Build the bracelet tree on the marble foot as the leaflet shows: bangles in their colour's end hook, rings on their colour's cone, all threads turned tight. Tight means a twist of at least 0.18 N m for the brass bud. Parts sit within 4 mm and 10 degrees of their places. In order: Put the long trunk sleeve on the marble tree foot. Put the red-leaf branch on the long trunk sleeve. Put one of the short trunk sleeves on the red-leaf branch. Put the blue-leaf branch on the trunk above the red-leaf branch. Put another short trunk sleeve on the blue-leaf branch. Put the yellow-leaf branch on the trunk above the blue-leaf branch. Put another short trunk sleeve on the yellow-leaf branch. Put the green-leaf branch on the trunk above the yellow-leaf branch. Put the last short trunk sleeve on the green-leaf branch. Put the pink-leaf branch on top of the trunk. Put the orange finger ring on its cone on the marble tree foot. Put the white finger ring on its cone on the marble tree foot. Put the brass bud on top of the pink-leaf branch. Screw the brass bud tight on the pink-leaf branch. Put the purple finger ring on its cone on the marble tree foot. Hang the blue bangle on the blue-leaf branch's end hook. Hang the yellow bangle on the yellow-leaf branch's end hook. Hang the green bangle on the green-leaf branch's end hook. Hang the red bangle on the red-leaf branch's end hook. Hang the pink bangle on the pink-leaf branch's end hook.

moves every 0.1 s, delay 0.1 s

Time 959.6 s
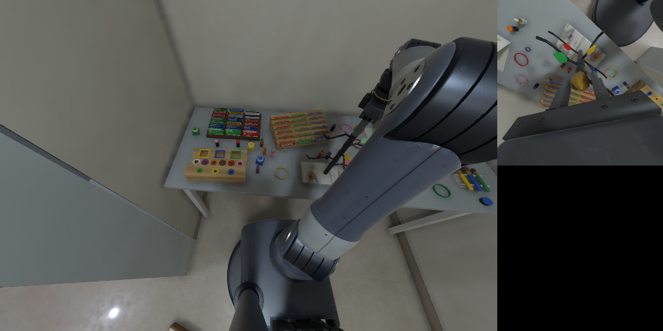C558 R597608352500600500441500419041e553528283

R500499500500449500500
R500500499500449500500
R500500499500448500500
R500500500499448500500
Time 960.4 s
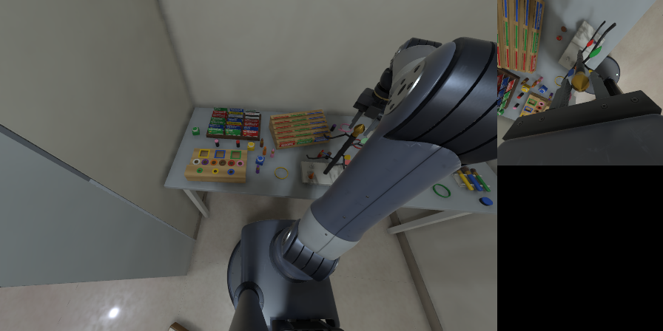C558 R597607352500600500581500441041e553528283

R500500500500448500500
R500500500500448500500
R499499499500449500500
R499499499500449500500
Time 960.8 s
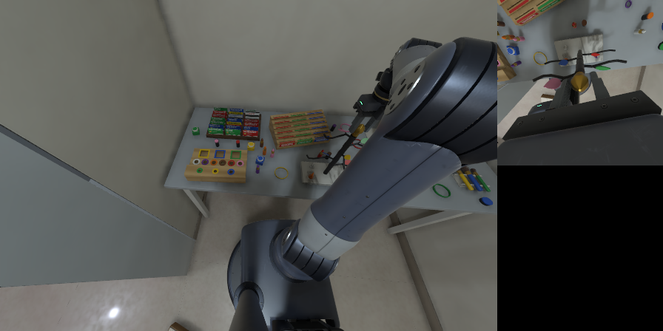C558 R597607352500600500599500515041e553528283

R500499499499448499500
R500500500499449499500
R500500500500449500500
R500500499500449500500
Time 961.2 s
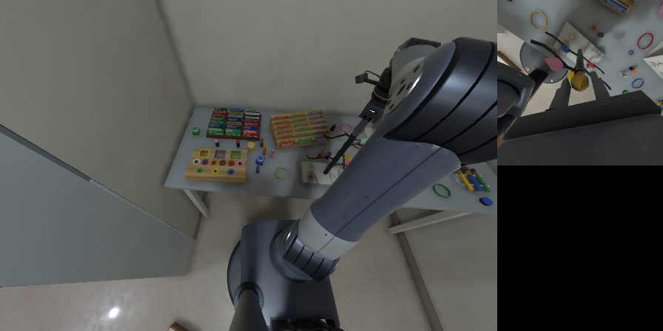C558 R597607352500600500559500581041e553528283

R500499499500449500500
R500499499500448500500
R500499499500449500500
R500500499500448500500
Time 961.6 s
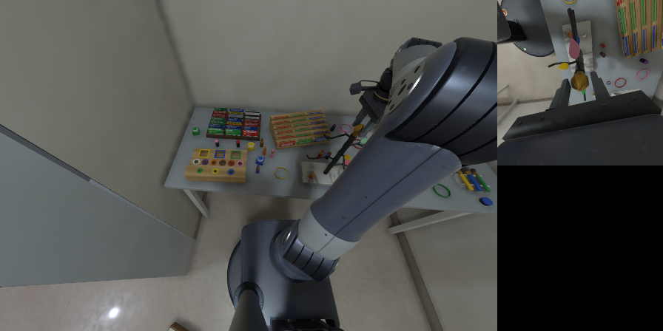C558 R597607352500600500475500597041e552527283

R500500500499452500500
R500500500499471500500
R500499500500489500500
R500499499
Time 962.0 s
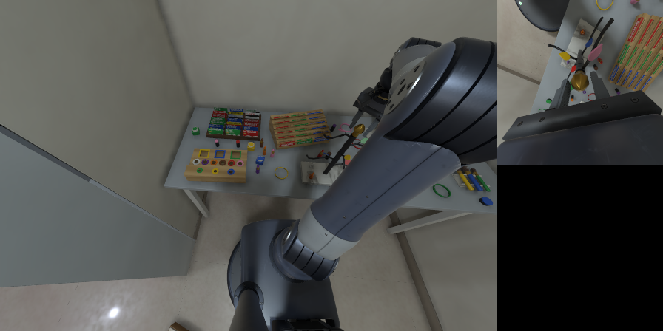C558 R597607352500600500434500575041e553528283

R500500499500501500494
R500500499500501500500
hold
R500499500500500500494
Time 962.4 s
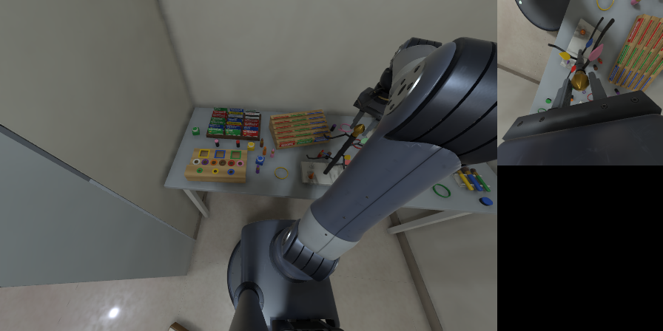C558 R597607352500600500435500576035e553527283

hold
R500500500500500500494
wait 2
R500500500501503500500
R500500500501522500500
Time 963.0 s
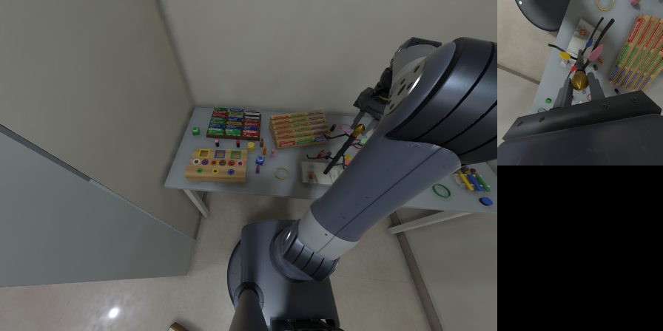C558 R597607352500600500435500576031e553528283

R500500500500542500500
R500500500500550500500
R500500500501551500500
R500500500501552500500
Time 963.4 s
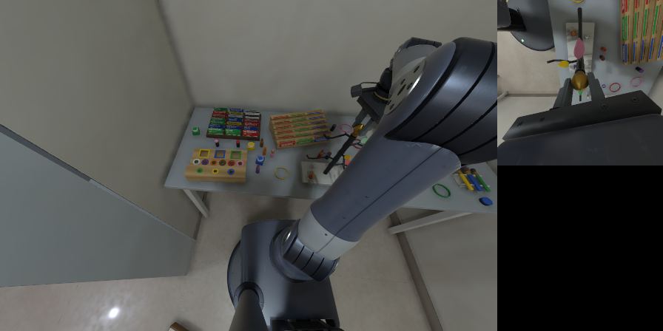C558 R597607352500600500490500600031e553528283

R500500500501552500500
R500500500501551500500
R500500500501551500500
R500500500501552500500
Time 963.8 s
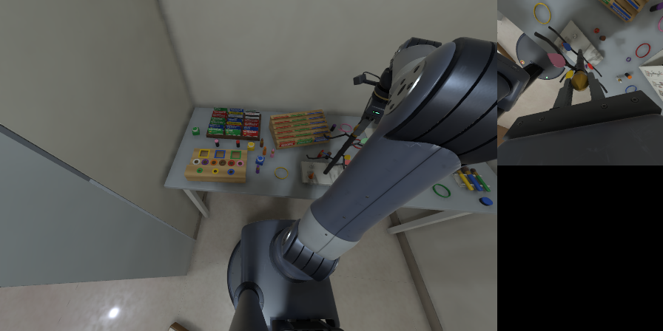C558 R597607352500600500571500571031e553528283

R500500500501552500500
R500500500501551500500
R500500500500551499500
R500500500500552499500
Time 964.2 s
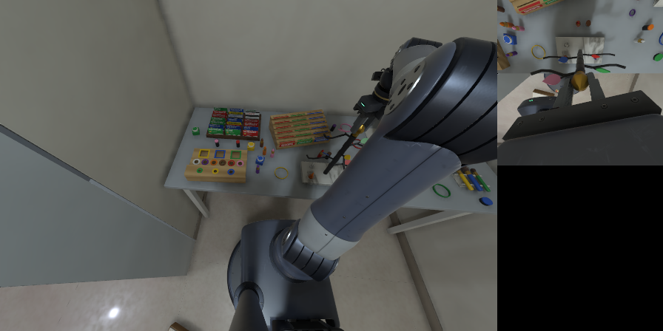C558 R597607352500600500599500510031e553528283

R500500500501552500500
R501500500501552500500
R501500500500552500500
R501500500500551500500
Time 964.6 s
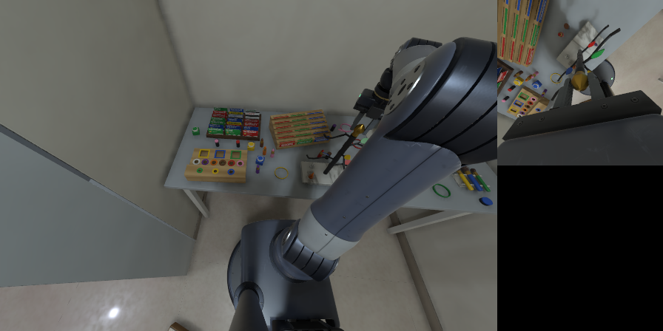C558 R597607352500600500570500429031e553528283

R500500500500551500500
R500500500500552499500
R500500500500552499500
R501500500501551500500
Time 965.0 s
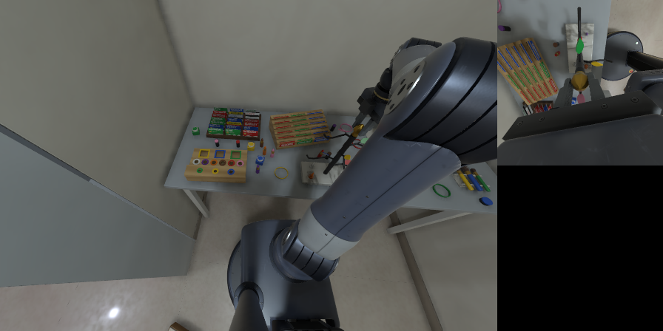C558 R597607352500600500509500400031e553528283

R501500500501551500500
R500500500501551500500
R500500500501552500500
R500500500501552500500
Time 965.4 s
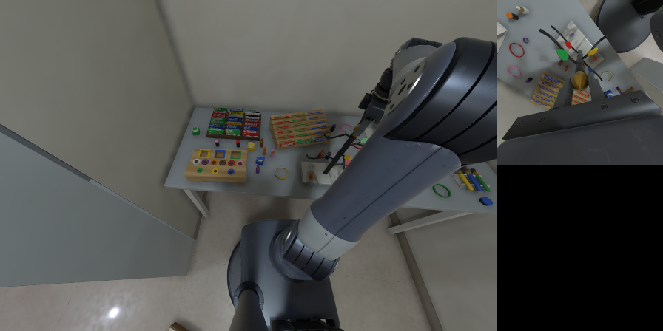C558 R597607352500600500429500430031e553528283

R500500500501551499500
R500500500500552499500
R500500500500548500500
R500500500501530500500
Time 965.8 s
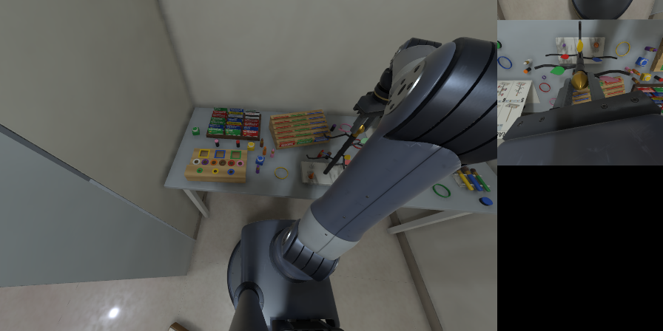C558 R597607352500600500400500498031e553528283

R500500500501511500500
hold
hold
R500500500500500500510
hold
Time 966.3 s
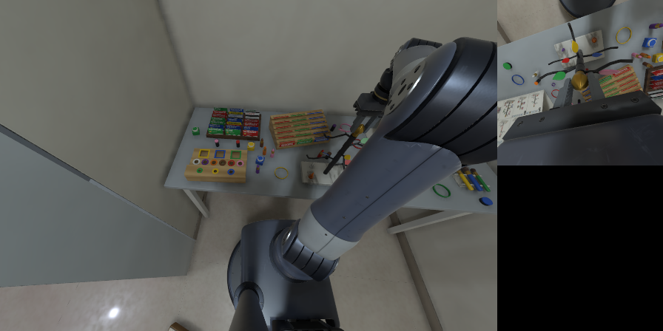C558 R597607352500600500400500507031e553528283

hold
R500499499
R500499499500496500500
R500500499500478500500
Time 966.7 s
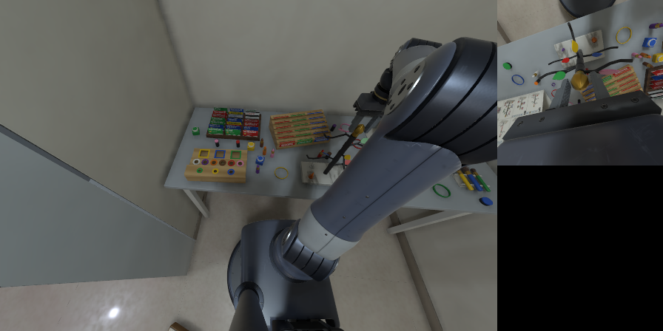C558 R597607352500600500400500507041e553528283

R501500499500459500500
R501500500500450500500
R500499500500448499500
R500499500500449499500
